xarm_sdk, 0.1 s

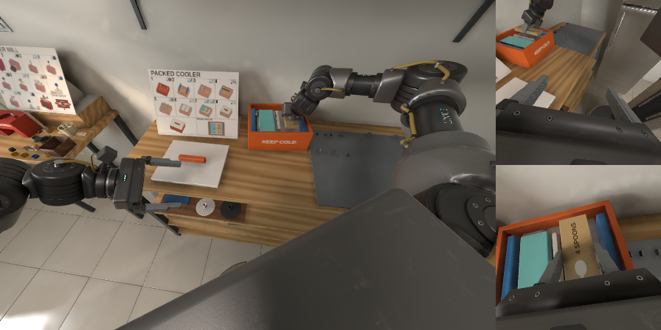R 641 -480 129, 63 -29 -72, -42 -91 0, 56. L 400 50 225, -14 -89 -43, -97 21 -13, 110. Base. Camera 118 -30 596, 56 -25 -79, -41 -91 0
right.set_servo_cartesian([640.8, -480.4, 129.1, 179.8, -44.0, -24.6])
right.set_gripper_position(435)
left.set_servo_cartesian([400.1, 49.7, 224.7, -163.0, -63.5, -117.7])
left.set_gripper_position(850)
base.move(0.0, 0.0, 0.0)

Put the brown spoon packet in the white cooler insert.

right.set_servo_cartesian([641.0, -480.5, 115.8, 179.9, -44.1, -24.6])
right.set_gripper_position(401)
left.set_servo_cartesian([400.1, 49.5, 224.7, -163.1, -63.5, -117.7])
base.move(-0.1, -0.1, 0.0)
